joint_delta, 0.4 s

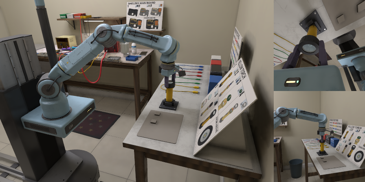R joints -34 50 -43 64 4 93 168, 670 154 134, 0 0 -100, -36 -93 0, 52. Torso joints 412. Base. Camera 849 -721 533, -33 84 -44, 94 35 -4

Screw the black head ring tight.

R500500500501501499500510 B500500500
